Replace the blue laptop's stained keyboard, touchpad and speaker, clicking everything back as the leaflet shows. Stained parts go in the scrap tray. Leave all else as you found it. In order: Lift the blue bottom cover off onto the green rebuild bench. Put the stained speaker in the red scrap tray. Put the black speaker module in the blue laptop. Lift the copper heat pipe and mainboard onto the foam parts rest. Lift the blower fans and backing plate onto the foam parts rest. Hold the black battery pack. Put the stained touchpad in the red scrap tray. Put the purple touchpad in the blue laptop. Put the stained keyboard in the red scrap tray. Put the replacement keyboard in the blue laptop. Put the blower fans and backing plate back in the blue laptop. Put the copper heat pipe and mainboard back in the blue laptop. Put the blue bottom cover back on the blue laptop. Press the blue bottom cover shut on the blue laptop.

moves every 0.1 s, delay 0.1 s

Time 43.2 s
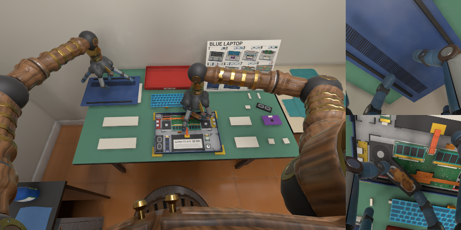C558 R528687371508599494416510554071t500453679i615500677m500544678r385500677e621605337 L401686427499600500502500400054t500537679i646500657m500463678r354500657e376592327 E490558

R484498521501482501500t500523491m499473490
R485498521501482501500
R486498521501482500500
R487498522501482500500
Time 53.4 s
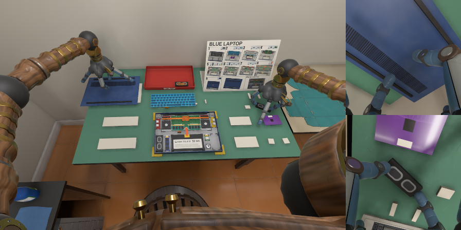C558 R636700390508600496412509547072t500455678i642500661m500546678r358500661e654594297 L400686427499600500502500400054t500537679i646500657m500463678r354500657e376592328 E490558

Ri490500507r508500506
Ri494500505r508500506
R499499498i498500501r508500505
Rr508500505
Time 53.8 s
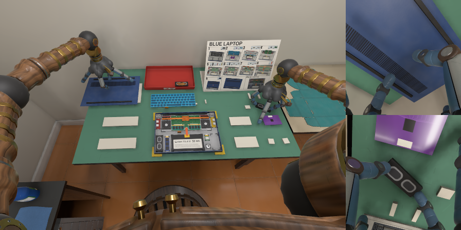C558 R636700390508600496412509547072t500454678i630500671m500546678r368500668e654594297 L400685427499600500502500400054t500537679i646500657m500463678r354500657e375592328 E490558

R500498499i499500501r508500505
Ri494500503r508500505
R499497499i494500503r509500505
R499496499i497500502r509500504
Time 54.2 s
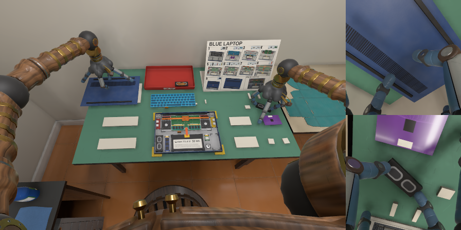C558 R636700390508600496412509547072t500454678i625500673m500546678r378500674e654594297 L400685427499600500502500400054t500537679i646500657m500463678r354500657e375592328 E490558

R499493499i495500502e499494506
R499489499
R499480499i497500501
R500474498i496500502r501500501
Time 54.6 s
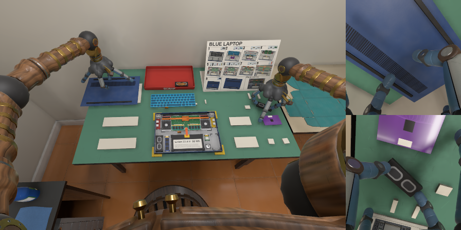C558 R636697390508600496412510547072t500454678i620500675m500546678r384500676e655591297 L400686427499600500502500400054t500537679i646500657m500463678r354500657e375592328 E490558

R500480499
R499492499
hold
hold
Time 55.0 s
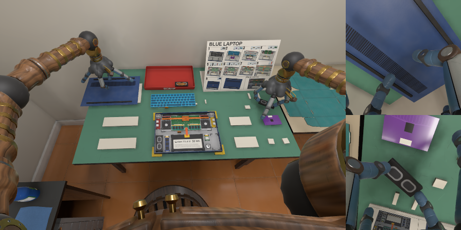C558 R636690390508600496412509547072t500454678i617500677m500546678r385500677e656588297 L400686427499600500502500400054t500537679i646500657m500463678r354500657e375592328 E490558

R488498491500504500500
R476498483500509501500
R466498476500513501500e501505495
R460497472499515501500e501506494
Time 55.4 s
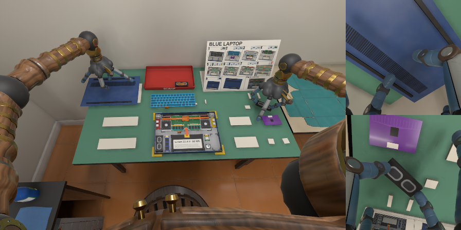C558 R627690384507600495419509558072t500454678i617500677m500546678r385500677e657589293 L400686427499600500502500400054t500537679i646500657m500463678r354500657e375592328 E490558

R458497471499515502500e500509494
R458498471500515502500e499512493
R458498471500516502500e499513493
R457498471499516503500e498515494
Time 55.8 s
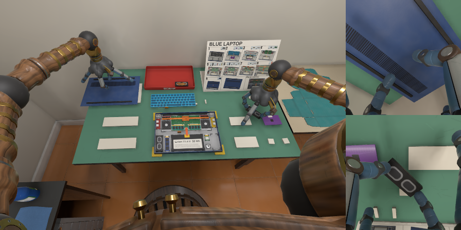C558 R611689374504600494432507573072t500454678i617500677m500546678r385500677e657592290 L400686427499600500502500400054t500537679i646500657m500463678r354500657e375592328 E490558

R458498470499515502500e497516495
R458498470499515502500e496517496
R457498470499516502500e495518497
R458498471499516502500e494520497
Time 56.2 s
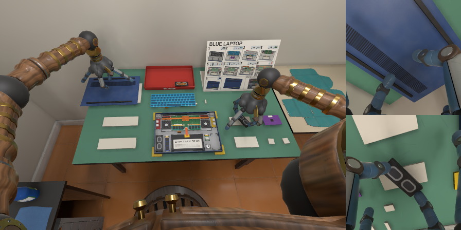C558 R592689361500600493452506587072t500454678i617500677m500546678r385500677e657598286 L400685427499600500502500400054t500537679i646500657m500463678r354500657e376592328 E490558

R458498471500515502500e493521497
R458498470500515502500e491523498
R457498470499516503500e490524498
R458498470499516503500
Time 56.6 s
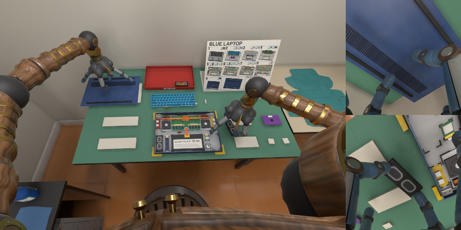C558 R571688348495600494477505597072t500454678i617500677m500546678r385500677e653610283 L401686427499600500502500400054t500537679i646500657m500463678r354500657e376592328 E490558

R459498471500515502500
R462500473500513501500
R474507481499509501500
R487513489499504501500
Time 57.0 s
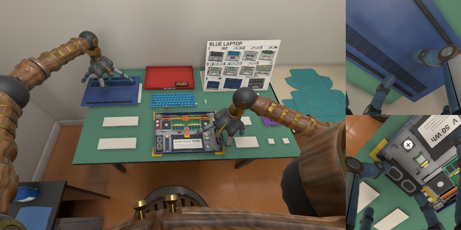C558 R556689337492600495496504600072t500454678i617500677m500546678r385500677e648621282 L401686427499600500502500400054t500537679i646500657m500463678r354500657e376592328 E490558

R495510496
hold
hold
hold
R501505499501500502500
